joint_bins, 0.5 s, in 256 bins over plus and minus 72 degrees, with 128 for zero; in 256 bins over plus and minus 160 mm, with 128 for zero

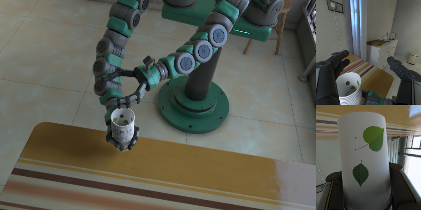R joints 14 26 -1 14 -64 -19 -48, 988 -171 113, 80 59 -12, -60 80 1, 14, tips 0 -21 144, 12 7 145, -12 14 145. L joints -45 21 20 13 116 12 -52, 924 -236 293, 74 -67 -4, -67 -74 -1, 89, tips 0 54 146, 12 -53 147, -12 -53 147. Camera 1469 3 955, -62 -11 -77, -27 96 8

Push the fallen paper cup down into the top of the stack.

128 130 128 127 129 128 125 1 128 128 128 128 128 128 128 128 128 128 118 142 138 124 128 90 222 128 131 128 128 125 128 128 125 128
